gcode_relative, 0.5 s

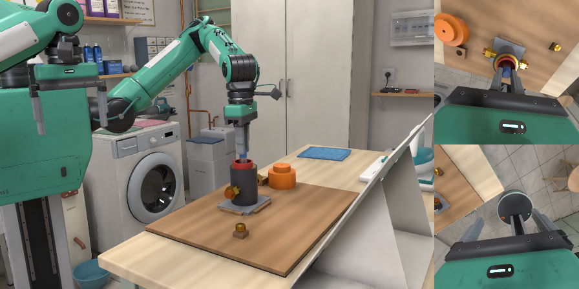R 420 61 292, 0 0 -100, 0 -100 0, 110. L 433 475 172, 0 0 -100, 50 -86 0, 19. Camera 1206 -100 413, -82 52 -23, 55 84 -5

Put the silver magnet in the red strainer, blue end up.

T2 G91 G1 X0.0 Y0.6 Z-19.1 A0.0 B0.0 C0.0 S7.7
